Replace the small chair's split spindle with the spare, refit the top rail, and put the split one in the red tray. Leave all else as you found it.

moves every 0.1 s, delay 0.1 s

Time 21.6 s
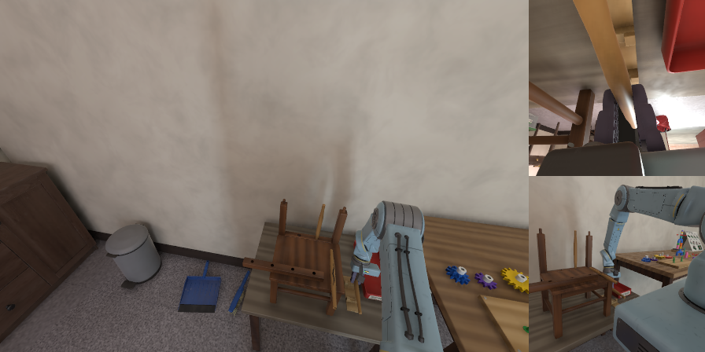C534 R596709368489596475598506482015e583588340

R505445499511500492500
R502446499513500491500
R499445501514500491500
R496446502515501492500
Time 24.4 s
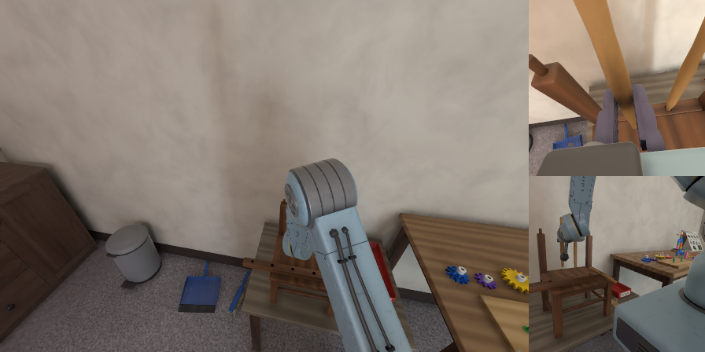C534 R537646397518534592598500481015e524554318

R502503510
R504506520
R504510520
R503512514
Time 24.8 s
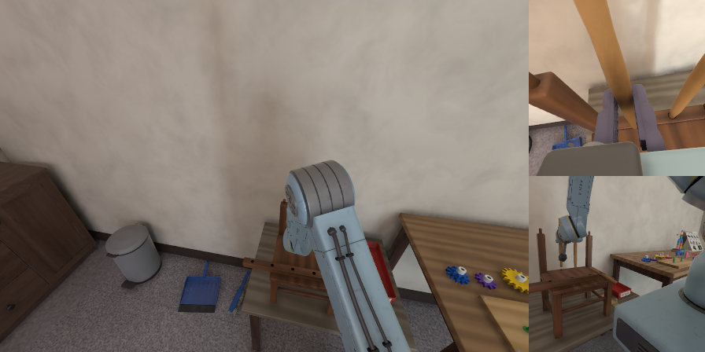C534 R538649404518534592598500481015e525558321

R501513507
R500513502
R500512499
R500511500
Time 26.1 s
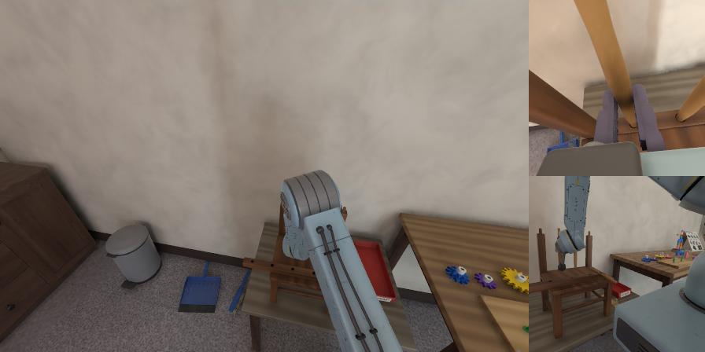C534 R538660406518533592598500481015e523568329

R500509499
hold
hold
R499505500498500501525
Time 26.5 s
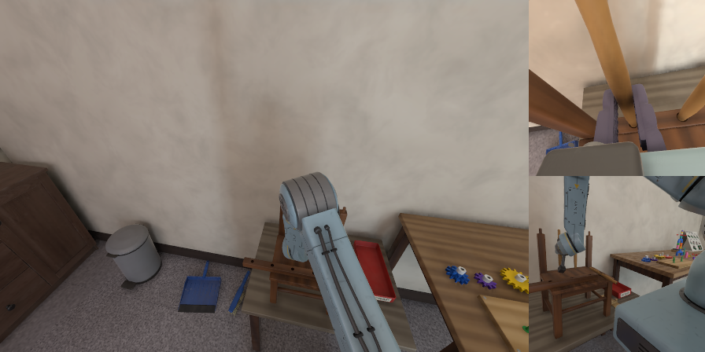C534 R538660406518532593598500481015e523568329

R498503500
R498501500
hold
hold
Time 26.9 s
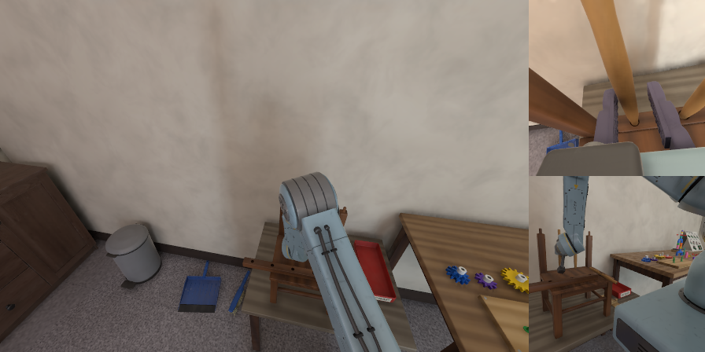C534 R538661406518534592598500481040e523568329

hold
hold
hold
R496493492499500499506
R492485483497499497500
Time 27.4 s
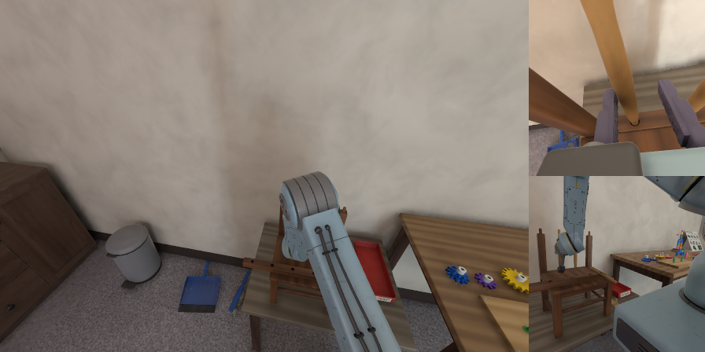C534 R537660404518535592598499481042e523566327

R490483475493497494500
R491486473489495491500
R492492477487494489500
R493498483486494489500
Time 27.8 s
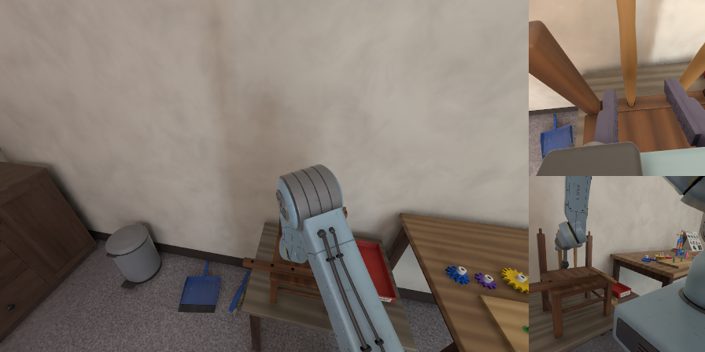C534 R533654394518545587598485488046e520556318

R493501486485492490500
R494501487486491491500
R495502487486490491500
R494503487486489492500
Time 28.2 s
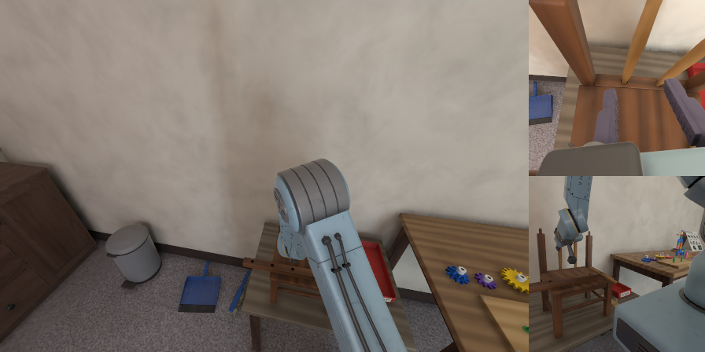C534 R531654388515559579596471503046e519550311

R494502488487489493500
R495503488487489493500
R494503487487488494500
R494503487487487495500
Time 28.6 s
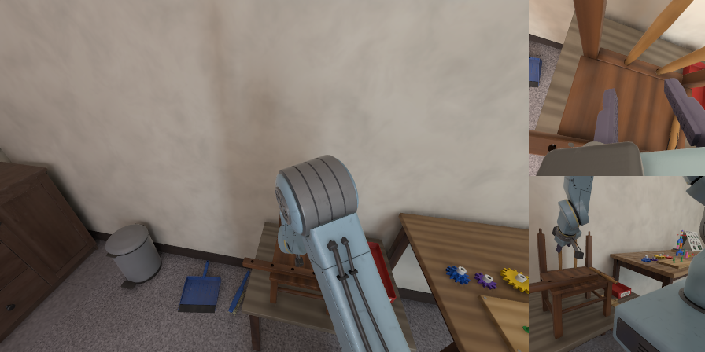C534 R529655383510572568589463526046e521547308

R494504488487486495500
R494505488487486496500
R494505487488486497500
R494505487488486497500
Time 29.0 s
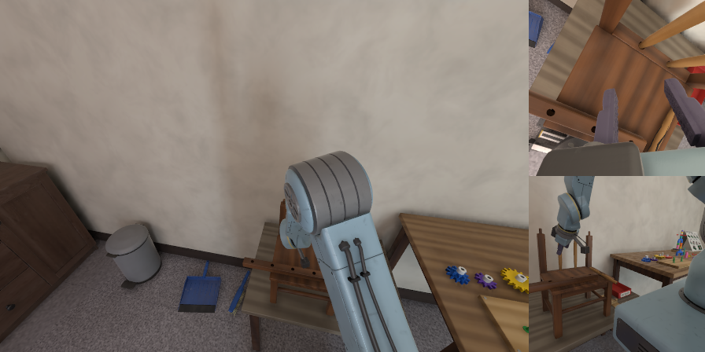C534 R526657376502585553577465553046e525544307

R493506486488486497500
R493507486488486497500
R494508485488485497500
R494508485488485497500
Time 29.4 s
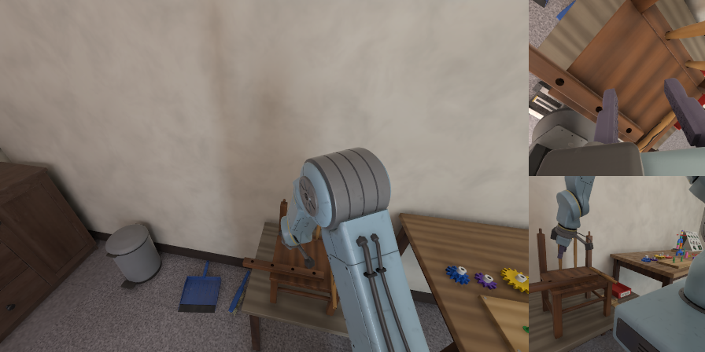C534 R523660370497593536561473574046e531544309

R493509485488485498500
R493510484489485498500
R494511484489485497500
R494511484488485497500
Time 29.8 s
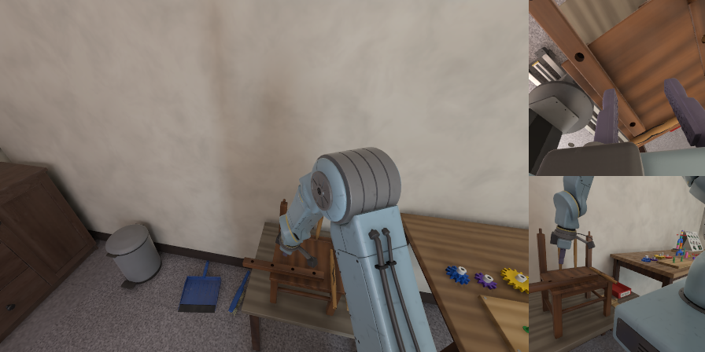C534 R521664364495598521544483588046e534545312

R494511485488486496500
R495509485489487496500
R495507488492490496500
R498505492495493497500
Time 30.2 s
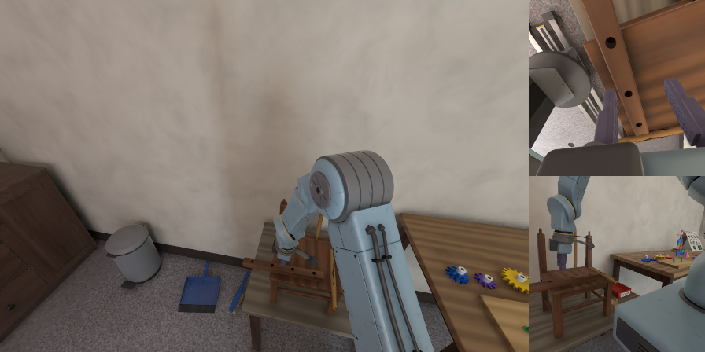C534 R518668357498600504524497597046e533549315

R498503495497496499500
hold
hold
hold
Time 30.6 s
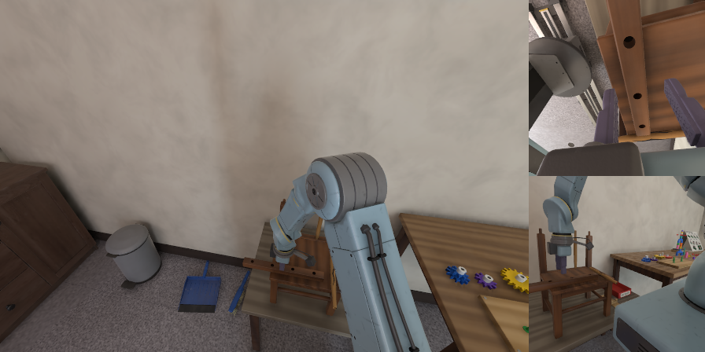C534 R518670356500600500519500598046e533549316

R501508501
R501516501
R501522502
R501523503
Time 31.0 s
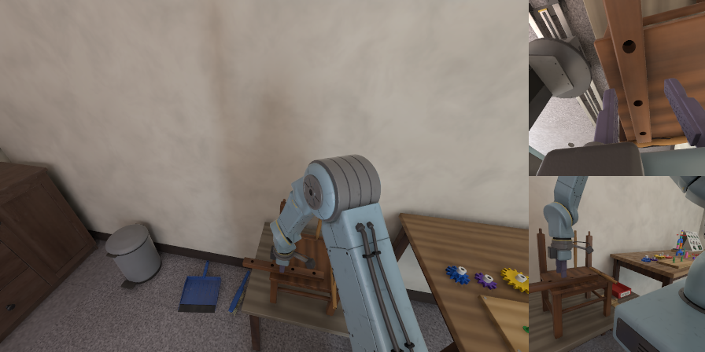C534 R518676356500600500520500598046e532553320

R501520504
R500515503
R500508502
hold
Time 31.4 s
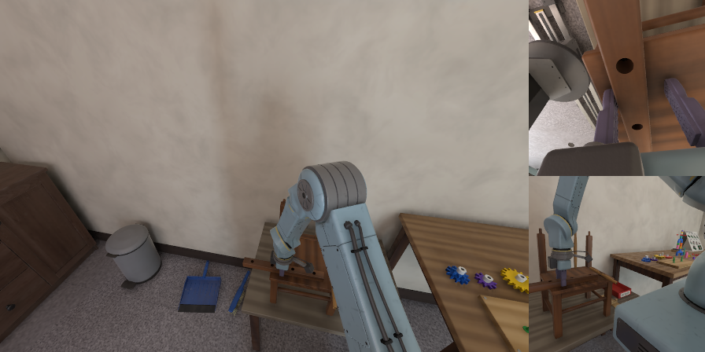C534 R518682357500600500520500598046e531558324

hold
hold
R500500500500500500460
R500500500500500500460
R500500500500500500460
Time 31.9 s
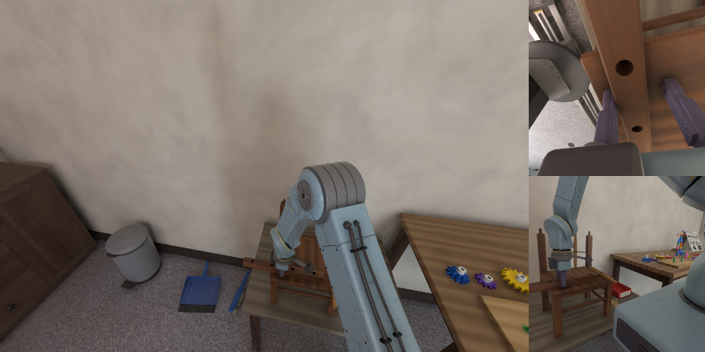C534 R518682358500600500520500598036e531558324

R500500500500500500464
hold
hold
hold
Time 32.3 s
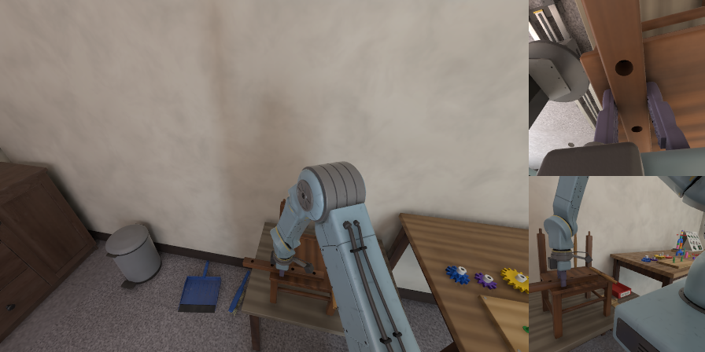C534 R518682358500600500520500598027e531558324

hold
R500488500
R501474500
R503460501e506474477
R506452503
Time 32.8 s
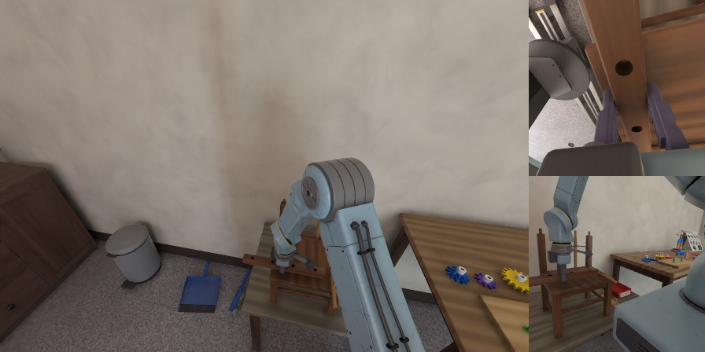C534 R519672358500600500520500598027e533551318

R509447506
R512447507
R512448508
R513449510
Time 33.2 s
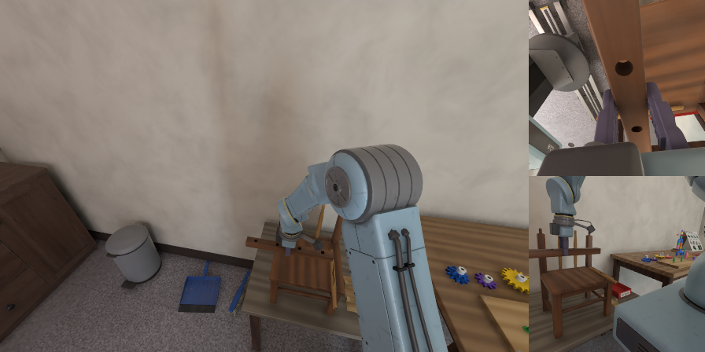C534 R524646361500600500520500598027e540540306

R516451516
R520457522
R524466531
R527476538
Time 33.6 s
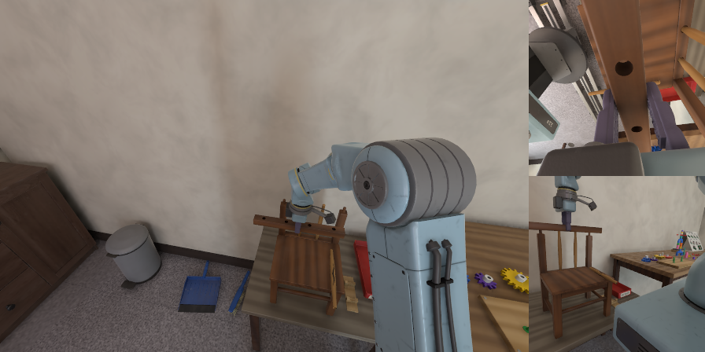C534 R532630370500600500520500598027e546536302

R529487544
R529496545
R527501545
R525503542501500500500
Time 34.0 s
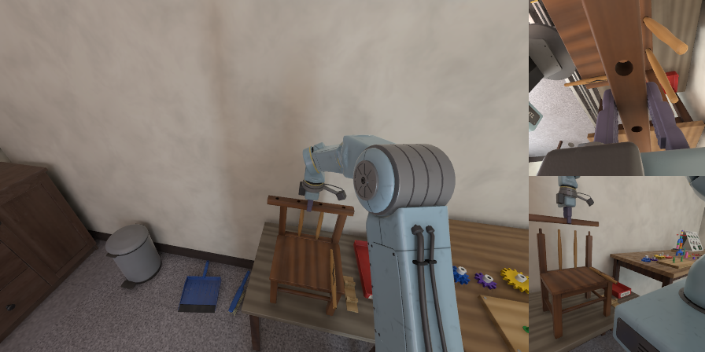C534 R544627389500600499520501598027e551545315

R517509529
R509513515
R503510505
hold
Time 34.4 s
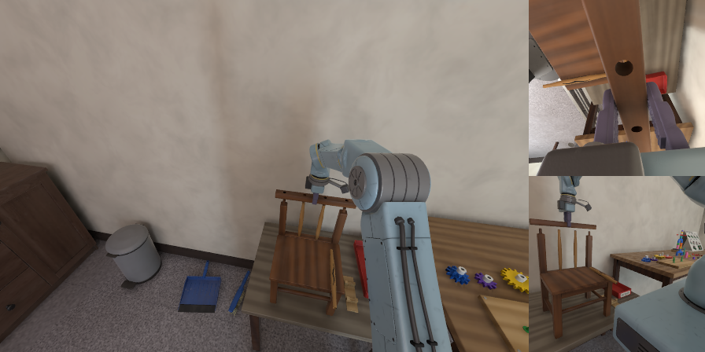C534 R549631398500600500520500598027e553552322

hold
hold
R500504500
R500509500500500499500
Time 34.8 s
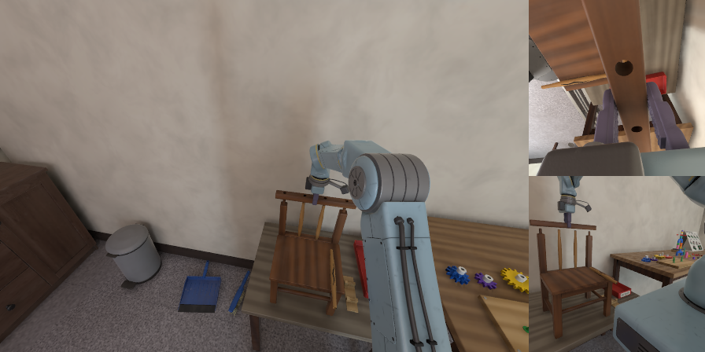C534 R549632398500600500520500598027e553552322

R500513500e495504503
R500514499
R500515499
R500514501
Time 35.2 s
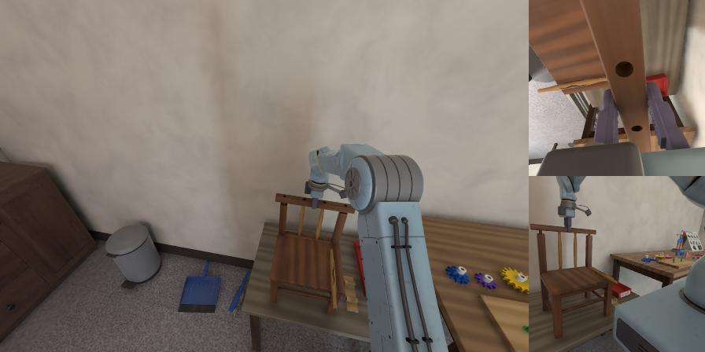C534 R549638398501600500520500598027e552554323

R500508500
hold
hold
R500503500500500501516
R500501500
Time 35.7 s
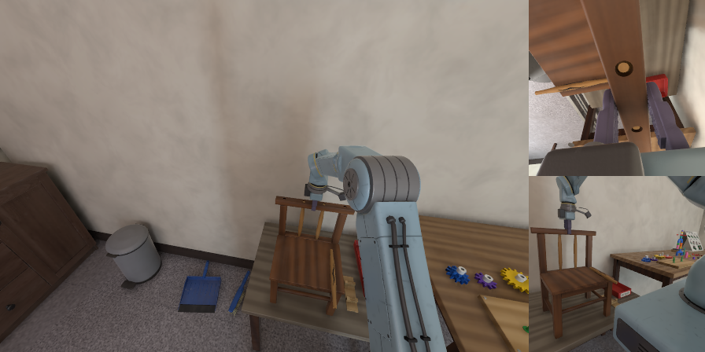C534 R549639398501600501519499598028e552554324

hold
hold
hold
hold
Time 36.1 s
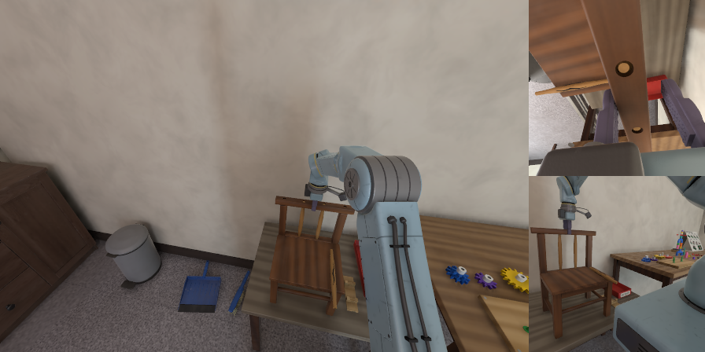C534 R549639398500600501519499598043e552554324

hold
R499489497500501500497
R499479493500504500500
R499477485500509500500
R499483477500514500500
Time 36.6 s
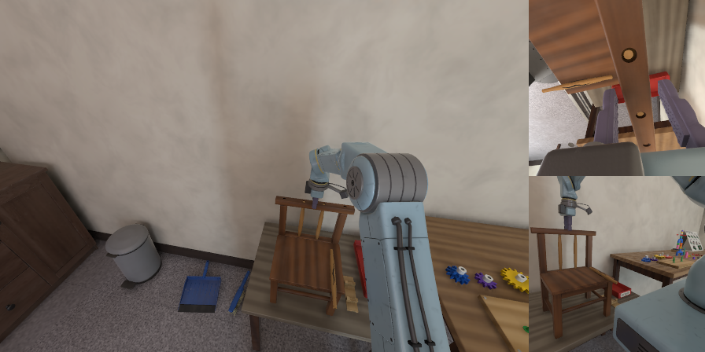C534 R549632394500600501526499597040e551549319

R498491470500517500500
R499497467499518500500
R500500466499518500500
R499500466500518499500
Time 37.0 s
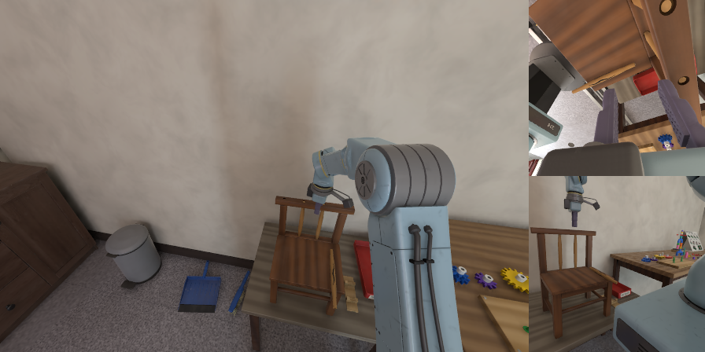C534 R548630381500600500550500586040e550541309

R499501467500518499500
R499503469499517500500
R501506472499518500500
R501508474500518500500
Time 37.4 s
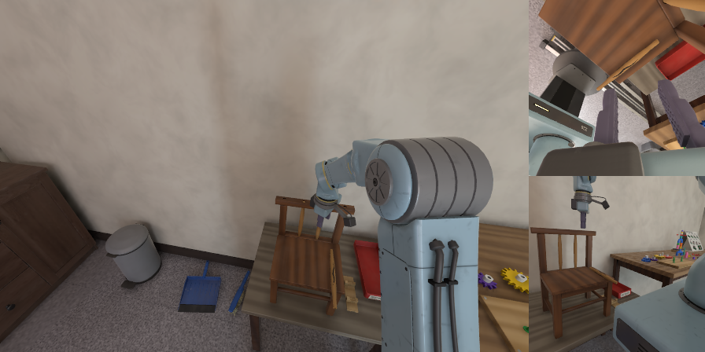C534 R548631367501600500572500569040e548535300

R501511477500518500500
R501513480500518500500
R501515484500517500500
R502518486500517500500
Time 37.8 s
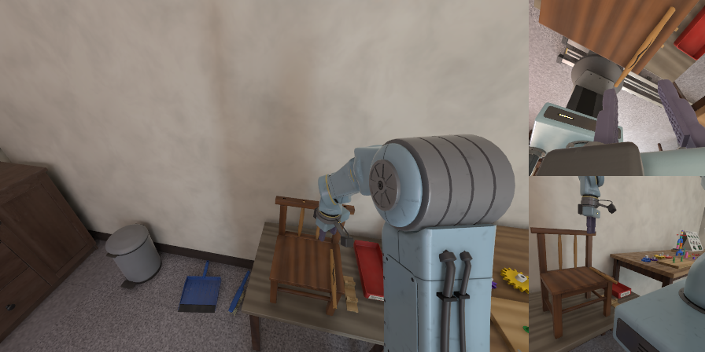C534 R549637358500600501588500547040e547533296

R502521488499518500500
R502523490499518500500
R503526493500518500500
R503528495500518500500
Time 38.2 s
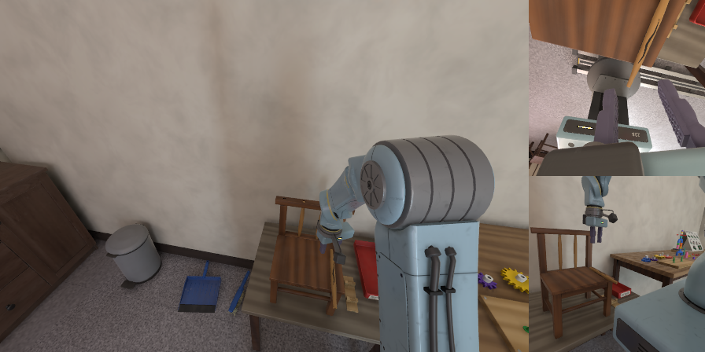C534 R550647354500600500598500521040e545535300

R503528496500518500500
R503528496500518500500e492513518
R503527496500517500500
R503525497500515500500
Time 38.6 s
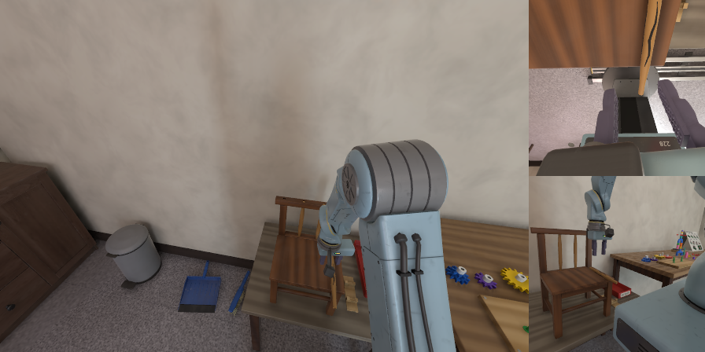C534 R552659352500600500600500494040e542541308

R503520498500512500500
R501514498500509500500
R500507498500505500500
hold
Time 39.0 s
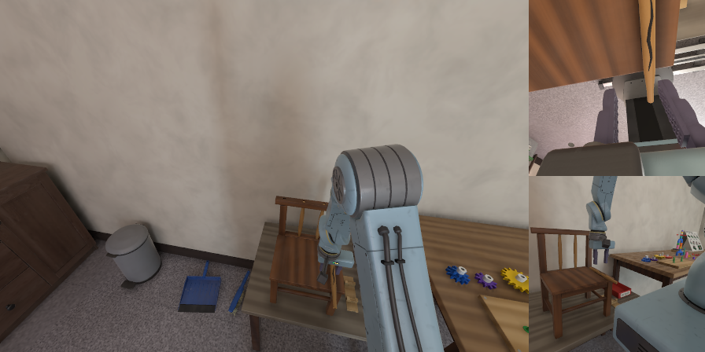C534 R552666351500600500598500480040e542544312

hold
R508507502500500500489
R516516503
R520526503
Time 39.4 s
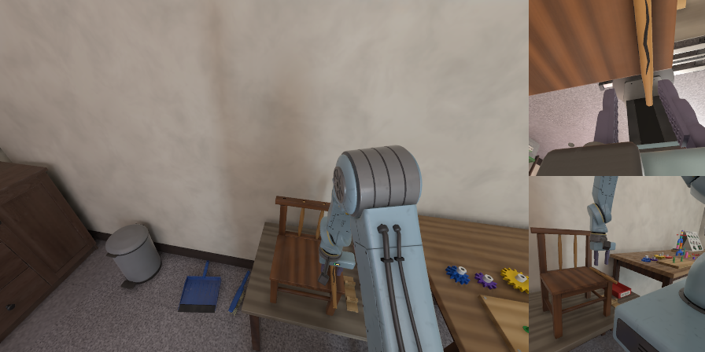C534 R557671352500600500598500480030e544546315

R519531502
R514529501
R508522500
R502511500
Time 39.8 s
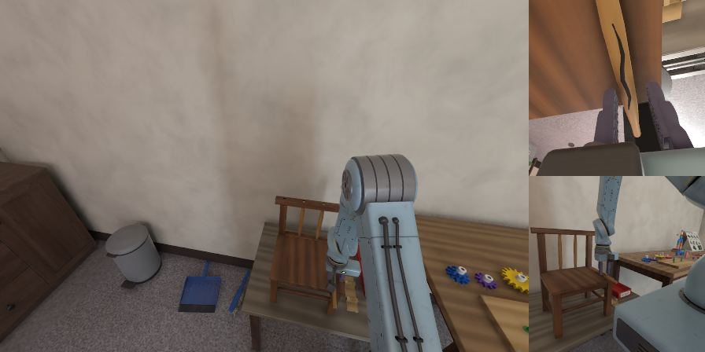C534 R562682352500600500598500480029e551555324

hold
R500500500
hold
R500500500500500500471
hold
